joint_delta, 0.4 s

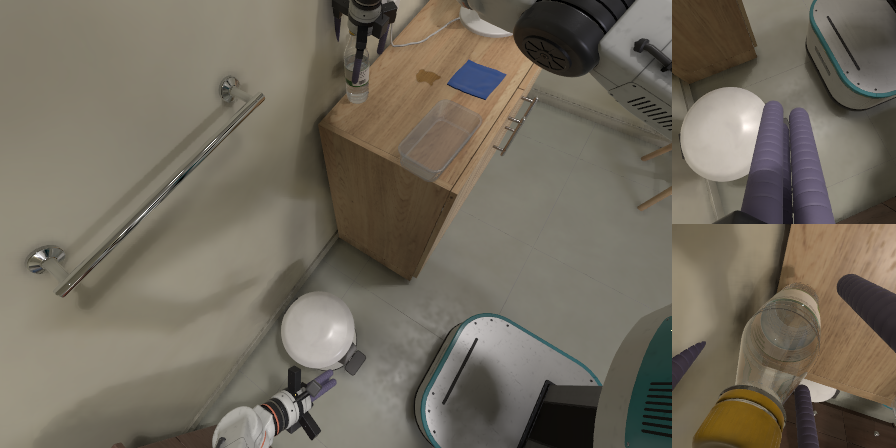R joints 110 -1 -35 41 58 -75 28, 846 -391 930, 21 -4 -98, -49 -87 -7, 116. L joints 98 38 16 83 26 -59 58, 499 260 631, -24 -68 -70, -97 23 11, 9. Torso joints 678. Camera 423 212 1498, 31 -31 -90, -81 -58 -8

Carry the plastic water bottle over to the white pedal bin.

R499500500498499498502458 L500500500500500500500491
